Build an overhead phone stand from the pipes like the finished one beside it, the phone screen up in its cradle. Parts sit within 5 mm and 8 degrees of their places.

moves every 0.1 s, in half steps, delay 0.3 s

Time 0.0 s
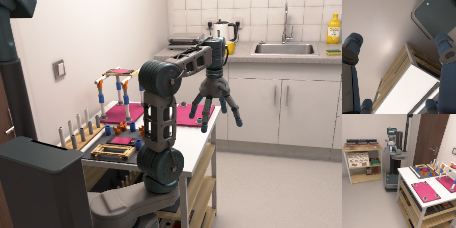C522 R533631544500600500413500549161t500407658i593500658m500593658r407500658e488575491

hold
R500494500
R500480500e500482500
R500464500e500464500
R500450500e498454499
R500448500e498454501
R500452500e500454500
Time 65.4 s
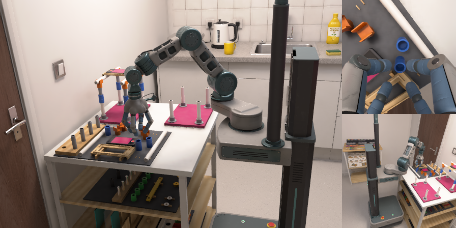C522 R452672614500600500478500402043t500469657i531500657m500531657r469500658e514574631

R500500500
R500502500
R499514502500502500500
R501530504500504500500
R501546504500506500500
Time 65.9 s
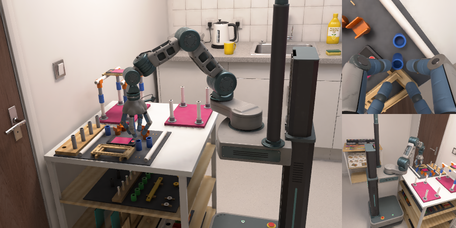C522 R452672613500600500478500402043t500469657i531500657m500531657r469500658e514574631

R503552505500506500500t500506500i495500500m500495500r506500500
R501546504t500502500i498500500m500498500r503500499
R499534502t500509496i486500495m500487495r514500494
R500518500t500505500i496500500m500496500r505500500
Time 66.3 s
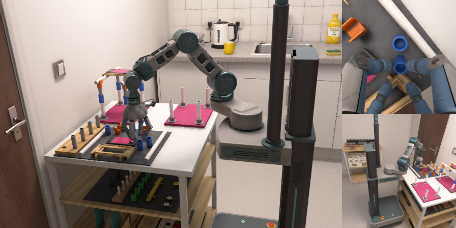C522 R452681614500600500474500403042t500470657i530500657m500531657r470500658e510576630

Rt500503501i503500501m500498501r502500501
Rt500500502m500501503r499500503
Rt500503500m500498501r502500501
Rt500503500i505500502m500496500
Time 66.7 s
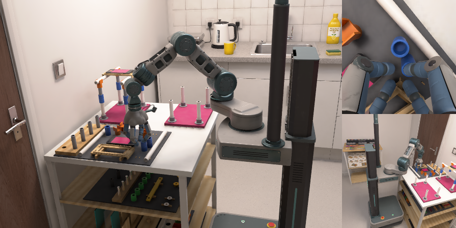C522 R452685614500600500474500403028t500477657i523500655m500524656r477500656e509578630

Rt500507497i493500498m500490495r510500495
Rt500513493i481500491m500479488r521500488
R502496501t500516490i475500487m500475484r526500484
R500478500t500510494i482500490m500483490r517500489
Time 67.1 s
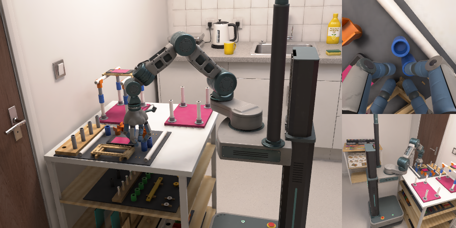C522 R452685614500600500474500404021t500480657i524500655m500520656r480500657e509578630

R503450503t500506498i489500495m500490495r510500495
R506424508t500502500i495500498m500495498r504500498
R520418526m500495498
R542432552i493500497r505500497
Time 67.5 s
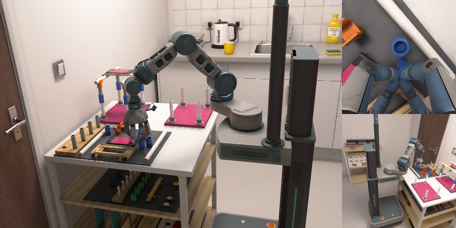C522 R452680615500600500474500403004t500488652i515500652m500511651r491500651e511576631

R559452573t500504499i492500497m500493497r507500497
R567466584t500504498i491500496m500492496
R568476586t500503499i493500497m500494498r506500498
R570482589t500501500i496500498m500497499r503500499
